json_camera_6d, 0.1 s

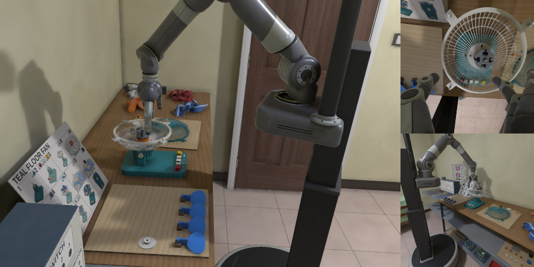R -207 -52 1422, -6 89 44, -3 -45 89, 122, tips 0 -76 176, 30 125 157, 0 69 178, -30 124 157. Base. Camera 805, 6 -91 -42
{"arm": {"position": [-0.207, -0.052, 1.422], "rotation": [-0.998, -0.045, -0.054, -0.028, -0.445, 0.895], "gripper": 0.122, "thumb": [0.000, -0.076, 0.176], "index": [0.030, 0.125, 0.157], "middle": [0.000, 0.069, 0.178], "ring": [-0.030, 0.124, 0.157]}, "base": [0.000, 0.000, 0.000]}

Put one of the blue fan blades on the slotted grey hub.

{"arm": {"position": [-0.193, -0.045, 1.406], "rotation": [-0.998, -0.046, -0.050, -0.025, -0.445, 0.895], "gripper": 0.106, "thumb": [0.000, -0.069, 0.176], "index": [0.030, 0.125, 0.156], "middle": [0.000, 0.058, 0.178], "ring": [-0.030, 0.125, 0.157]}, "base": [0.000, 0.000, 0.000]}
